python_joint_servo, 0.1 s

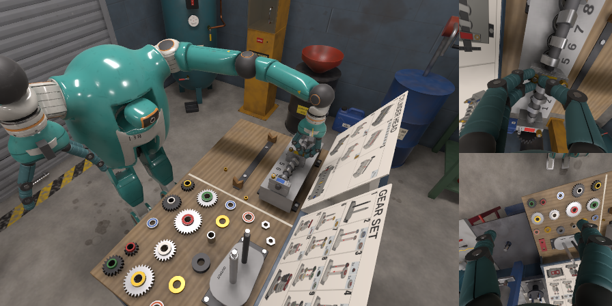R joints 126 85 -84 96 -62 107 131, 418 -319 1205, 0 1 -100, 0 100 1, 126, tips 0 -75 146, 12 74 147, -12 74 147. L joints 97 48 -79 34 -82 91 -150, 638 346 975, -1 -1 -100, -92 -39 1, 3, tips 0 13 145, 12 -9 147, -12 -6 146. Torso joints 471. Base. Camera 901 -341 1629, -49 53 -70, 73 69 1
right.servo_j([2.191, 1.487, -1.460, 1.672, -1.082, 1.872, 2.280])
right.gripper.move(0.126)
right.move_thumb(0.000, -0.075, 0.146)
right.move_index(0.012, 0.074, 0.147)
right.move_middle(-0.012, 0.074, 0.147)
left.servo_j([1.689, 0.829, -1.374, 0.596, -1.436, 1.580, -2.615])
left.gripper.move(0.003)
left.move_thumb(0.000, 0.013, 0.145)
left.move_index(0.012, -0.009, 0.147)
left.move_middle(-0.012, -0.006, 0.146)
torso.move(0.471)
base.move(0.000, 0.000, 0.000)

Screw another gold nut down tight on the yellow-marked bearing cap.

left.servo_j([1.692, 0.833, -1.380, 0.602, -1.429, 1.575, -2.115])
left.gripper.move(0.009)
left.move_thumb(0.000, 0.016, 0.144)
left.move_index(0.012, -0.013, 0.146)
left.move_middle(-0.012, -0.009, 0.145)
